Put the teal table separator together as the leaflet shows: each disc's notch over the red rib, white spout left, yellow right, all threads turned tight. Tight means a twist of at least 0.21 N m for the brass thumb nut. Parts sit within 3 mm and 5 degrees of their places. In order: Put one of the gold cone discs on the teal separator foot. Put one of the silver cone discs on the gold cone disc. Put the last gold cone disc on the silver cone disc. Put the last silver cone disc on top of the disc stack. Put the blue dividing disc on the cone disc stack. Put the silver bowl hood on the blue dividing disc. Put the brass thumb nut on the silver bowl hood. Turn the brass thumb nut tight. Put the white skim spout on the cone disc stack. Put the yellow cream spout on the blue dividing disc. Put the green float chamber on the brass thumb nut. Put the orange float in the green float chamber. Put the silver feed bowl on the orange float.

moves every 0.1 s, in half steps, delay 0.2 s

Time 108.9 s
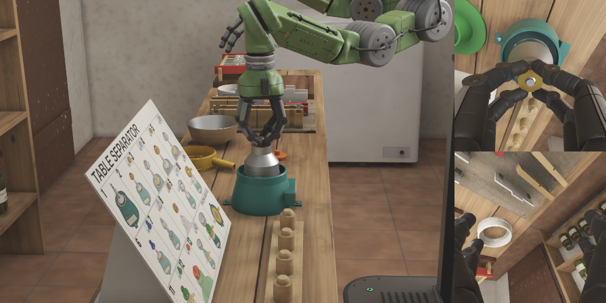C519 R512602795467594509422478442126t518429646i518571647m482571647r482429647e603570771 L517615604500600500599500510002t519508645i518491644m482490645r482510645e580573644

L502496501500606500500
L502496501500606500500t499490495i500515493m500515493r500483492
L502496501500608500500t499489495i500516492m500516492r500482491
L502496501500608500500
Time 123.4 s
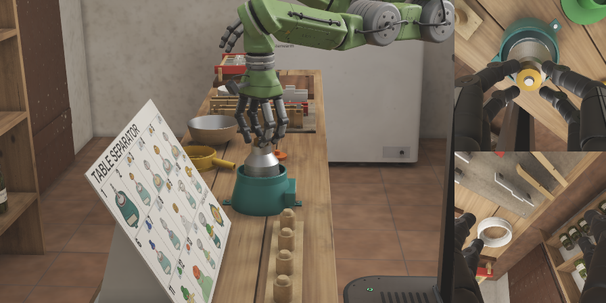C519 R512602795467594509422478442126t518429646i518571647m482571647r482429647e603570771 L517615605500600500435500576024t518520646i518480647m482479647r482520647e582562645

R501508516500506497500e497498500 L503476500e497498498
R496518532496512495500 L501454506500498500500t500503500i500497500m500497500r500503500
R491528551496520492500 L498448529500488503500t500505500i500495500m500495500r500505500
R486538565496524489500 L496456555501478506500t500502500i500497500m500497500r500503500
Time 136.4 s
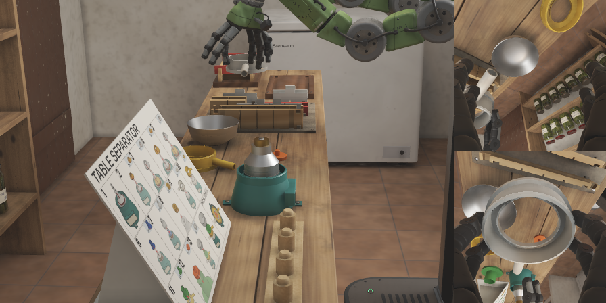C519 R513598733503598482599500515095t519442648i518553647m482554647r482442646e585555756 L503590694467594508422478442126t518574647i518426646m482426646r482574646e585576672

B495540500
B495546500
R503498500502500501500t499510501i501479500m501478500r501527501 B494551500
B494556500
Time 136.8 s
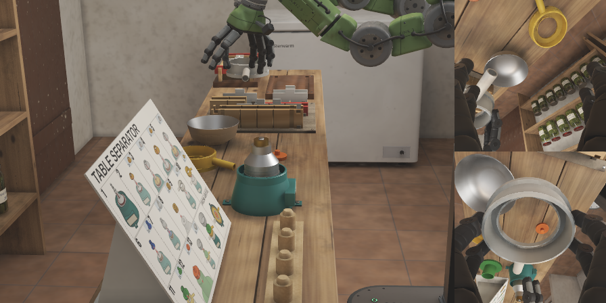C519 R513598717503598483599500516095t519442648i518553647m482554647r482442646e586555742 L503590678467594509422478442126t518574647i518426646m482426646r482574646e585576658

B493559500
B493563500
B492566500
B492567500
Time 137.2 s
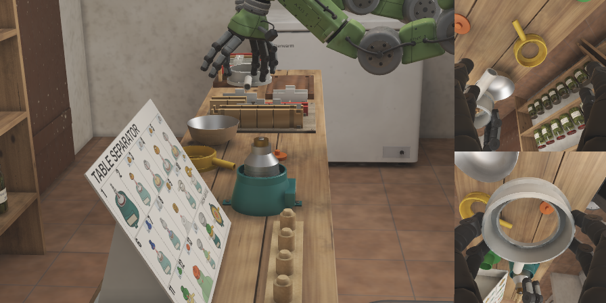C519 R514598693503599483599500516095t518442648i518553647m482554647r482442647e586555719 L504590654467594509422478442126t518574647i518426646m482426646r482574646e585576635

B492568500
B492568500
B492568500
B492566500
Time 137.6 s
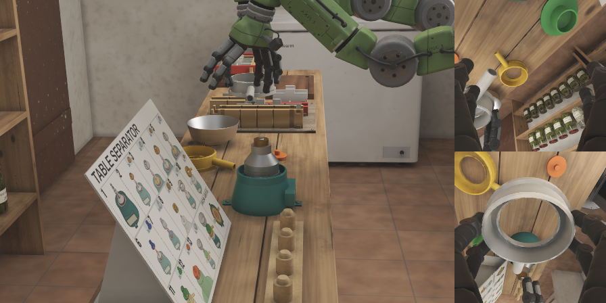C519 R515598664502599483599500516095t518442648i518553647m482554647r482442647e587555690 L505590625467594509422478442126t518574647i518426646m482426646r482574646e586576607

B493564500
B493561501
B494558501
B494553500
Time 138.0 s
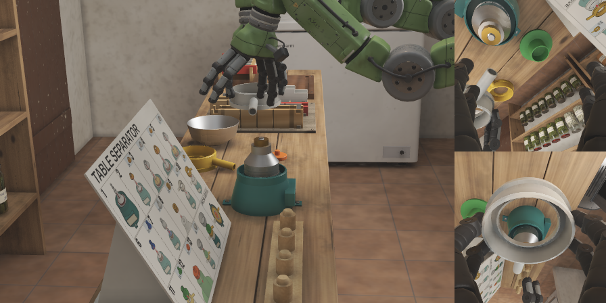C519 R515598636502599483599500516095t518442648i518553647m482554647r482442647e588555662 L505590597467594509422478442126t518574647i518426646m482426646r482574646e587576579

B495548499
B495543500
B496537500
B496531500
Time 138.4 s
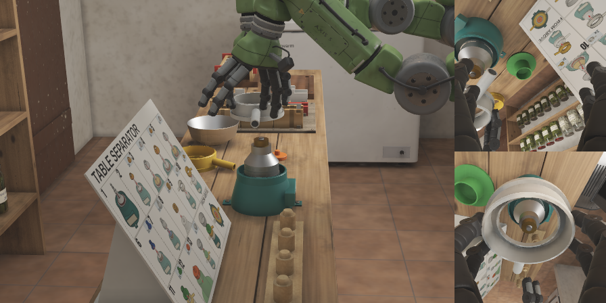C519 R516598614503599484599500516095t518442648i518553647m482554647r482442647e588555639 L506591575467594509422478442126t518574647i518426646m482426646r482574646e587576556

B497524500
B498517500
B499509500
hold
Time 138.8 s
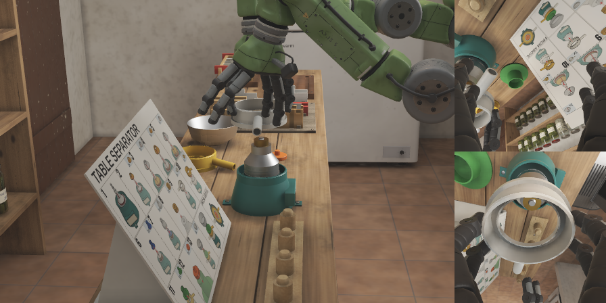C519 R516598601503599484599500516095t518442648i518553647m482554647r482442647e589555626 L506590562467594509422478442126t518574647i518426646m482426646r482574646e588576542

hold
hold
hold
hold
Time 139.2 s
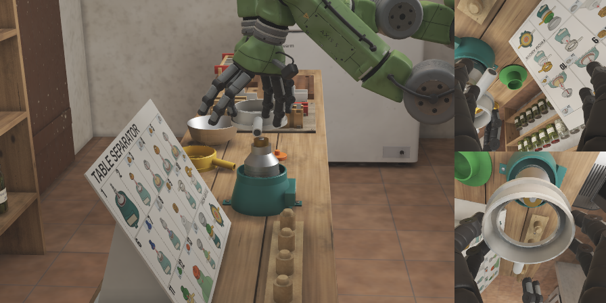C519 R516598601503599483599500516095t518442648i518553647m482554647r482442647e589555623 L506590562467594509422478442126t518574647i518426646m482426646r482574646e588576540

hold
hold
hold
hold
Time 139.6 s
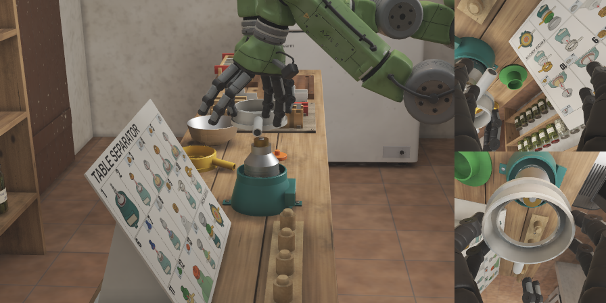C519 R516598600502599483599500516095t518442648i518553647m482554647r482442647e589555623 L506590561467594509422478442126t518574647i518426646m482426646r482574646e588576540

hold
hold
hold
hold
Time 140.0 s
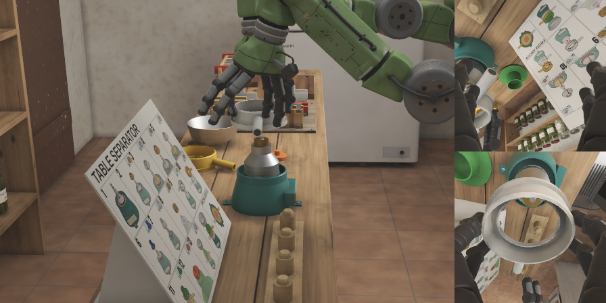C519 R516598601503599483599500516095t518442648i518553647m482554647r482442647e589555623 L506590562467594509422478442126t518574647i518426646m482426646r482574646e588576540

hold
R504514508
R505530516500502500500
R506546522
R507556520500502500500
R505564514
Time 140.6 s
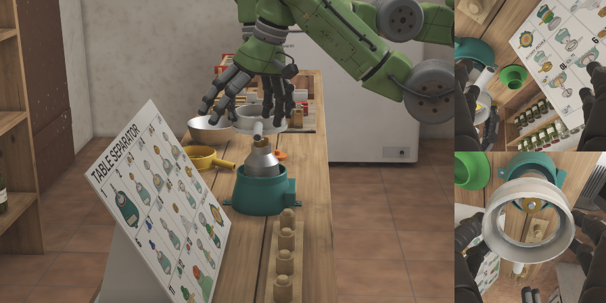C519 R517602603502599483599500515095t518442648i518553647m482554647r482442647e589557624 L506590562467594509422478442126t518574647i518426646m482426646r482574646e588576540

R504568505
R502568501
R503562500
R503544500
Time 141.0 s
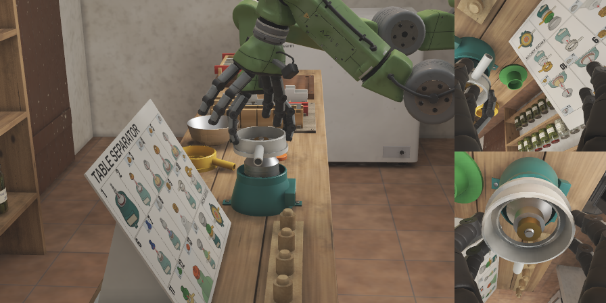C519 R517616605503599483599500514095t518442648i518553647m482554647r482442647e591564625 L506590562467594509422478442126t518574647i518426646m482426646r482574646e588576540

R503528500
R503518500
R503514500
R502508501
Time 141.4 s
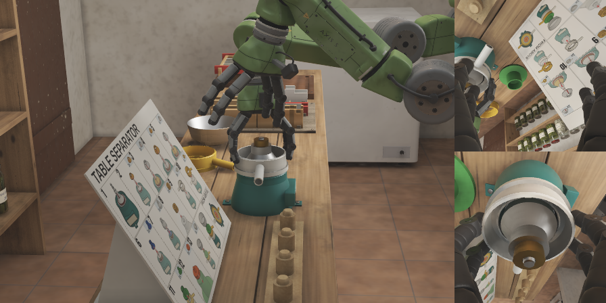C519 R517625605503599483599500514095t518442648i518553647m482554647r482442647e592569625 L506590562467594509422478442126t518574647i518426646m482426646r482574646e588576540

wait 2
Rt500506501i501484501m501484501r501520501
Rt500502501i500495501m500495501r500507501
Rt500499500i500501500m500501500r500499500
Rt500499500i500501500m500501500r500499500
R503500500t500498500i500501500m500501500r500498500
Rt500498500i500502500m500502500r500498500
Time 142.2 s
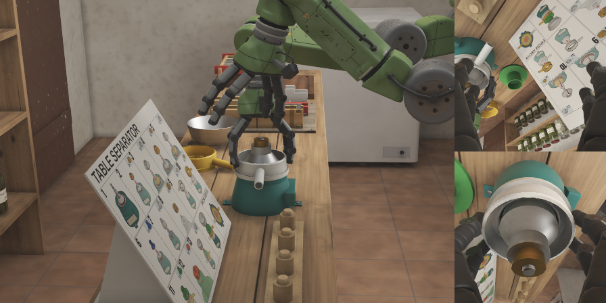C519 R517626605502599483599500514098t518441648i518555647m482556647r482441647e592570625 L506590562467594509422478442126t518574647i518426646m482426646r482574646e588576540

Rt500495499i500507500m500507500r500495500
Rt500494499i500511500m500510500r500492500
Rr500495500
hold
Rr500501500
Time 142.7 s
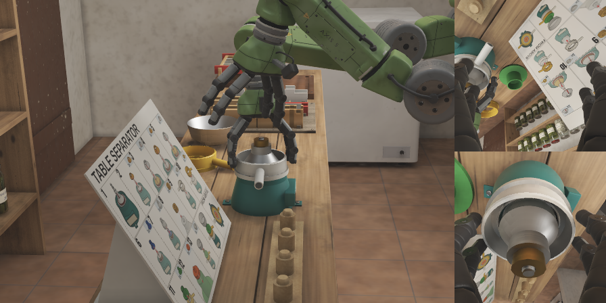C519 R517627605502599483599500514113t518435647i518563647m482564647r482433647e592570625 L506590562467594509422478442126t518574647i518426646m482426646r482574646e588576540

hold
hold
hold
R502474501
R502452504500502500500
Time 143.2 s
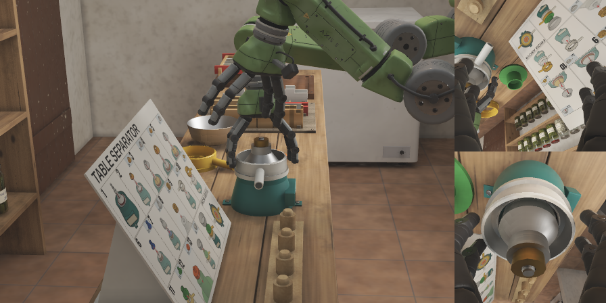C519 R517627605502599483599500514117t518433647i518566647m482567647r482434647e592570625 L506590562467594509422478442126t518574647i518426646m482426646r482574646e588576540

R502448517501512498500
R506462532504524498500
R509482544506534499500
R510498550506538499500
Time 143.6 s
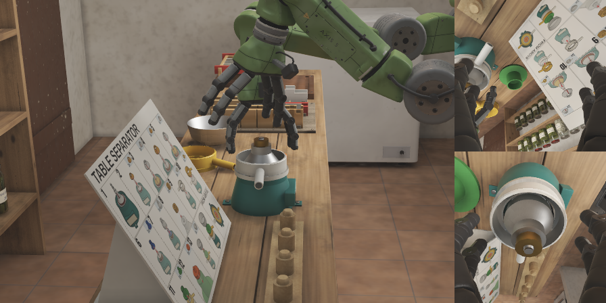C519 R517618607502599484600499508117t518433647i518566647m482567647r482434647e592567626 L506590562467594509422478442126t518574647i518426646m482426646r482574646e588576540

R510506550506538499500
R507506550504538501500
R508508552504538501500
R508506552504538501500
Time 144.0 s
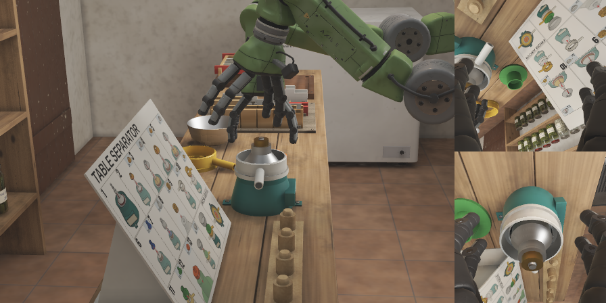C519 R518618618498599488598500481117t518433647i518566647m482567647r482434647e595568628 L506590562467594509422478442126t518574647i518426646m482426646r482574646e588576540

R507506550504538501500
R506508548504538501500
R502508547504538501500
R498506546503538502500
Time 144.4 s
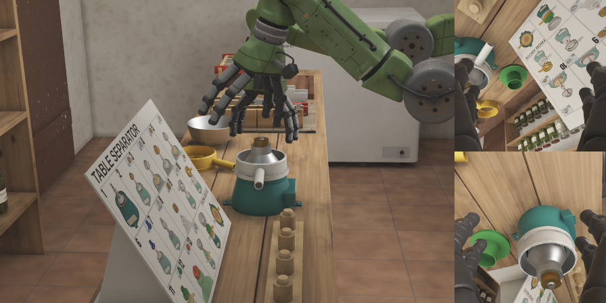C519 R519619629494599491589501455117t518433647i518566647m482567647r482434647e598571631 L506590562467594509422478442126t518574647i518426646m482426646r482574646e588576540

R494506544503538502500
R491506541505538504500
R488506539504538505500
R484506538502538504500
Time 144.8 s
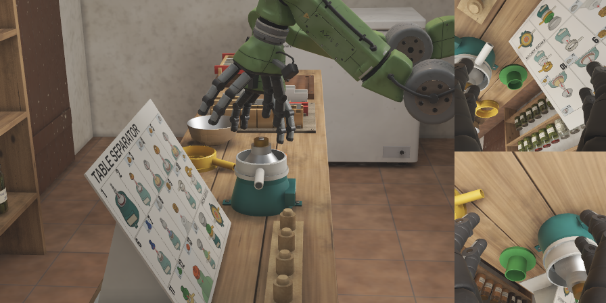C519 R518621638491600495573503432117t518433647i518566647m482567647r482434647e599574633 L506590562467594509422478442126t518574647i518426646m482426646r482574646e588576540

R481506535502538504500
R479506534501538506500
R477506533501538506500e486504509
R473506532501538506500e481498508
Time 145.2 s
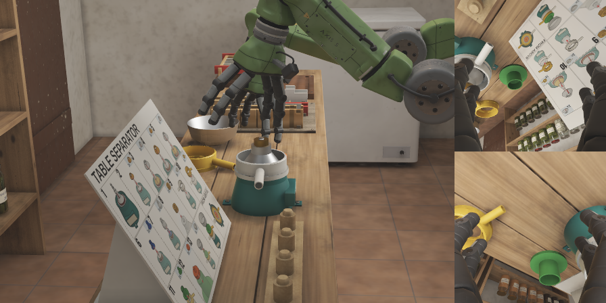C519 R514623646488599500551506414117t518433647i518566647m482567647r482434647e597576635 L506590562467594509422478442126t518574647i518426646m482426646r482574646e588576540

R471504531501538508500
R470506530501538508500
R467506527500538507500
R465506526500538507500
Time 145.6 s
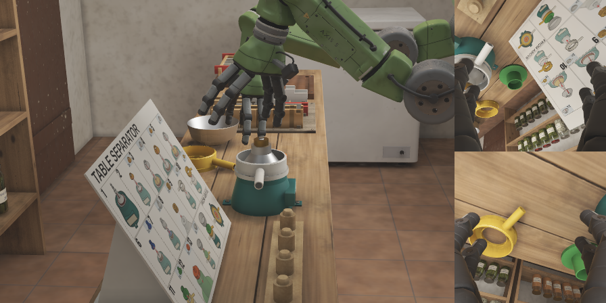C519 R508624653484599504525508404117t518433647i518566647m482567647r482434647e593576636 L506590562467594509422478442126t518574647i518426646m482426646r482574646e588576540

R463506525498536509500
R463506525498536509500
R461506525498538509500
R459506524499538512500
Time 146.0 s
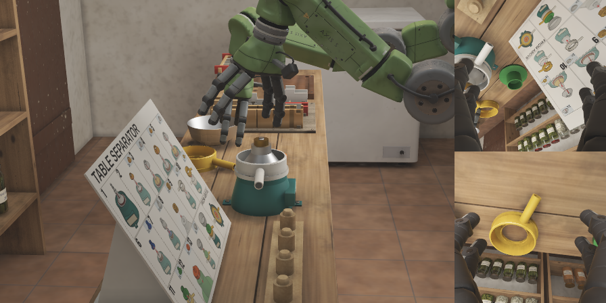C519 R499626659481598507498507400117t518433647i518566647m482567647r482434647e587577638 L506590562467594509422478442126t518574647i518426646m482426646r482574646e588576540

R457504523499538512500
R459504521497536510500t500498500i500502500m500502500r500497500
R460504520497534510500
R464506518497530510500t500498500i500503500m500503500r500497500
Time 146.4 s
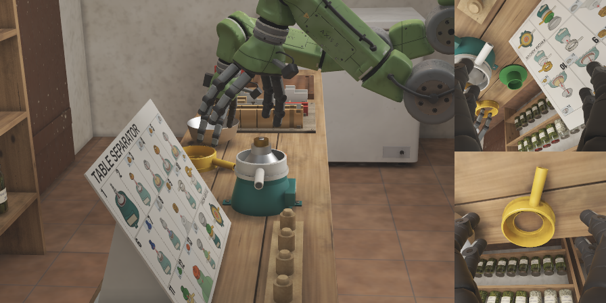C519 R490628664477597512470505405117t518433647i518566647m482567647r482434647e581576640 L506590562467594509422478442126t518574647i518426646m482426646r482574646e588576540

R473502512498522509500t500498500i500503500m500503500r500498500
R485500506498514506500t500498500
R496500502500508503500r500499500
R500498500
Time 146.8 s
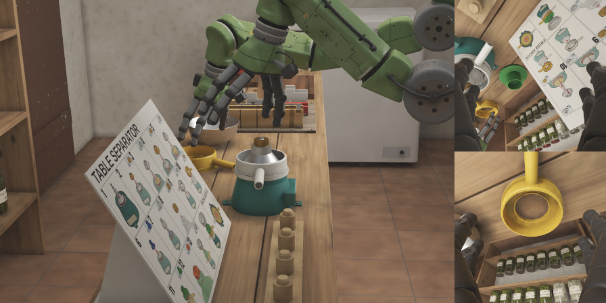C519 R483629668474595515452501412125t518430647i518571647m482571647r482430646e575575642 L506590562467594509422478442126t518574647i518426646m482426646r482574646e588576540

hold
hold
hold
hold
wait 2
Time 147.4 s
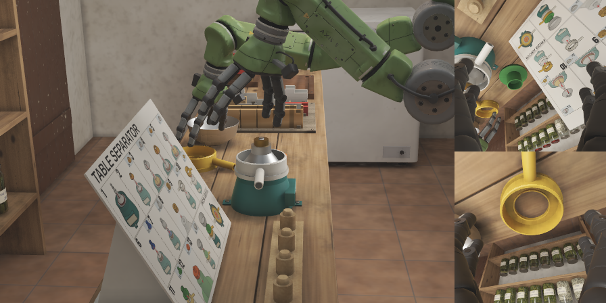C519 R482629668474595516450500413126t518429647i518571647m482571647r482429646e574575642 L506590562467594509422478442126t518574647i518426646m482426646r482574646e588576540

hold
R498514499
R494530501
R490548503
R485552506499500502500
R488548506
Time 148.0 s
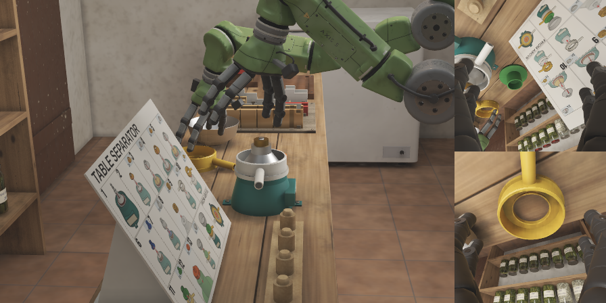C519 R481633668474595516450501413126t518429647i518571647m482571647r482429646e574575642 L506590562467594509422478442126t518574647i518426646m482426646r482574646e588576540

R492536504
R496526502
R499518502
hold
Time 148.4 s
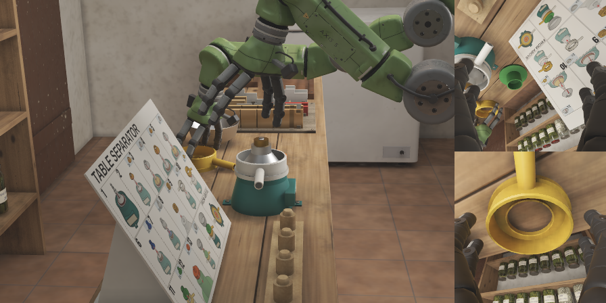C519 R478643669474595515450500413126t518429647i518571647m482571647r482429646e570576643 L506590562467594509422478442126t518574647i518426646m482426646r482574646e588576540

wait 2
Rt500503500i500498500m500498500r500503500
Rt500509500i500493500m500492500r500509500
Rt500512500i500489500m500489500r500512500
Rt500510500i500490500m500489500r500512500
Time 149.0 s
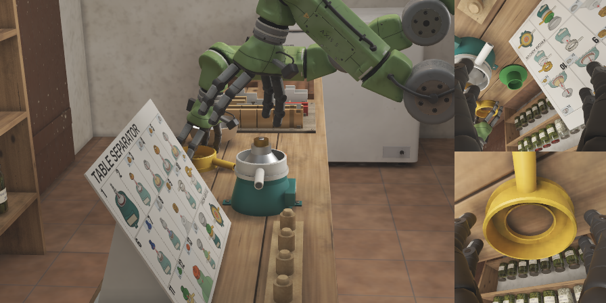C519 R478645670473595515450500413125t518430647i518571647m482571647r482430646e570576643 L506590562467594509422478442126t518574647i518426646m482426646r482574646e588576540

Rt500507500i500490500m500490500r500512500
Ri500490499m500490499r500505500
Ri500502500m500502500r500499500
Rt500499501i500495501m500494501r500509501
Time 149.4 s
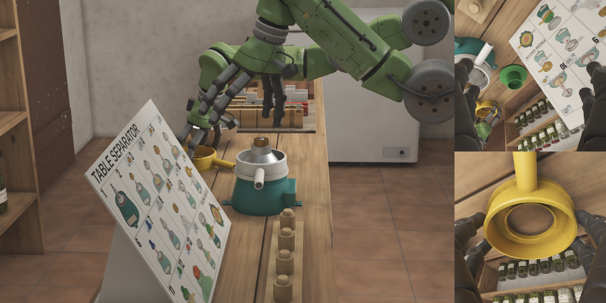C519 R478645670473595515450500413100t518442647i518558647m482558647r482443647e570576643 L506590562467594509422478442126t518574647i518426646m482426646r482574646e588576540

Rt500505502i500487502m500485502r500520501
Rt500510502i500477501m500476501r500525500
hold
Rr500525500
Rm500479500
Ri500481500
